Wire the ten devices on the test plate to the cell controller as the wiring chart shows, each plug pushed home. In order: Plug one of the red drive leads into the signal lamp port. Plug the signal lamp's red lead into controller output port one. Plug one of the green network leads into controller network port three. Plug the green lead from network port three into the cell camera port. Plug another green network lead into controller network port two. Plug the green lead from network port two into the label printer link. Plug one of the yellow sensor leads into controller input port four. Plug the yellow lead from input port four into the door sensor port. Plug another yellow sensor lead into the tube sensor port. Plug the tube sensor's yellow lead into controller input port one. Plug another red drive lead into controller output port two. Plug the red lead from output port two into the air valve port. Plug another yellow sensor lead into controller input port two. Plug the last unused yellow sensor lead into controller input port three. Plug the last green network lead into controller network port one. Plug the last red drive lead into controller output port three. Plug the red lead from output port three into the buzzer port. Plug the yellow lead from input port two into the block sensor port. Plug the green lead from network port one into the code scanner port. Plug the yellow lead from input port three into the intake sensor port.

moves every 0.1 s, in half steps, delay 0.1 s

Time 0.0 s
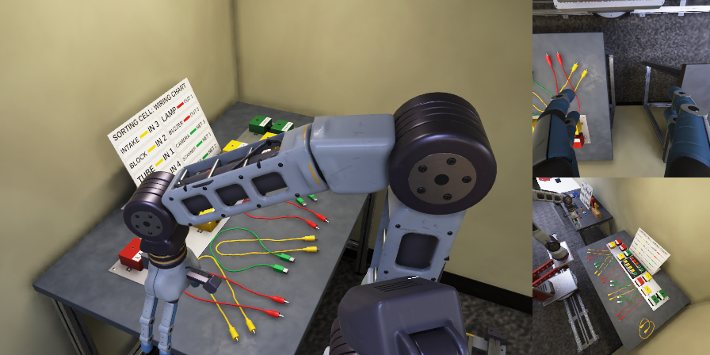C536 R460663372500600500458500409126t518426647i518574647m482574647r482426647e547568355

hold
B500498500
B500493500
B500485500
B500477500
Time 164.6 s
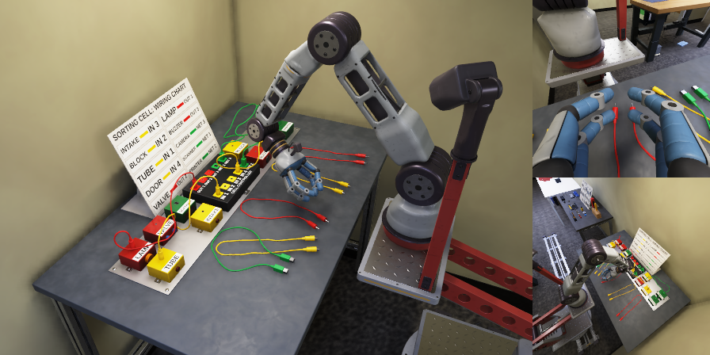C536 R532707510559550437427500431019t518482647i518517647m482517646r482483647e540594522

R522546497491500491500
R510534499
R502522500
hold
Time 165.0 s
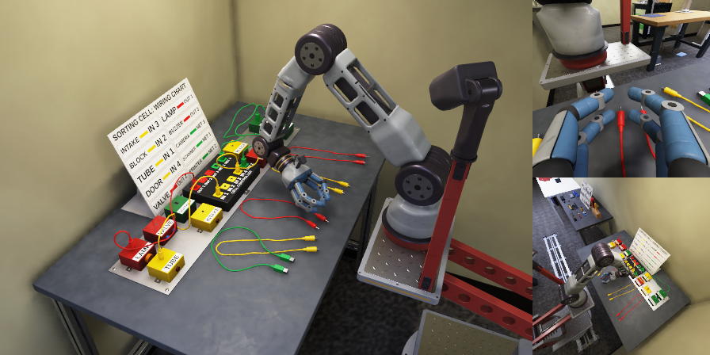C536 R536715509562542434427500432019t518482647i518517647m482517646r482483647e533604529

R500502500
hold
hold
R500506500
R502514500500500498500
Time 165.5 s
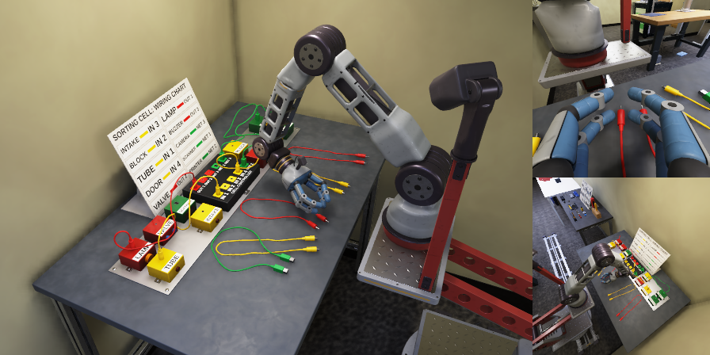C536 R536716509562543434427500432019t518482647i518517647m482517646r482483647e533604529

R502520500
R500522500
R500522500
R500522500
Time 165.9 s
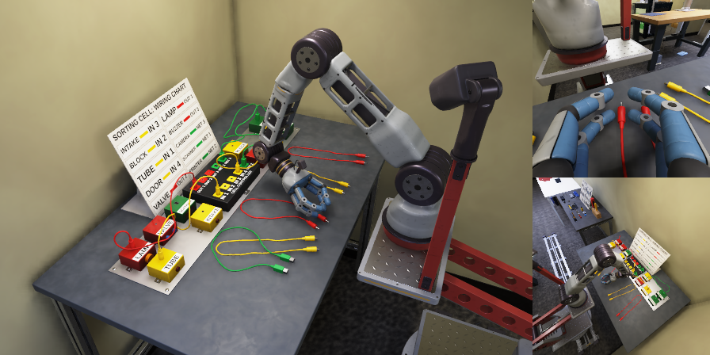C536 R537720509562542434427500432019t518482647i518517647m482517646r482483647e530607531

R500518500
R500512500
hold
hold
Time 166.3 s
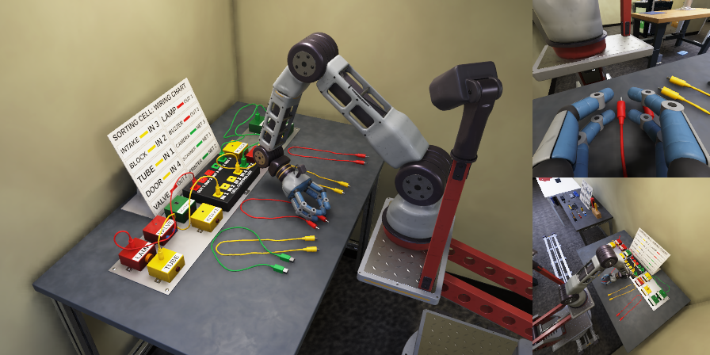C536 R537724509562542434427500432019t518482647i518517647m482517646r482483647e528610532

Rt500502500i500498500m500499500r500502500
Rt500505500i500495500m500496500r500505500
hold
Rt500505500i500495500m500495500r500505500
Rt500505500i500495500m500495500r500505500
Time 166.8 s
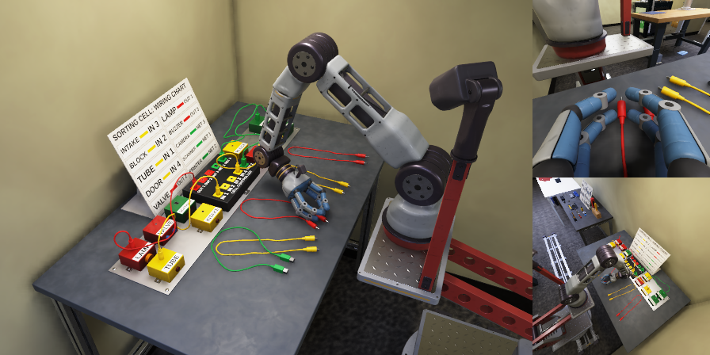C536 R537724509562542434427500432010t518487647i518513647m482516647r482486647e529610532

Rt500505500i500495500m500495500r500505500
Rt500505500i500495500m500499500r500500499
Rt500505500i500495500r500500499
Ri500496500
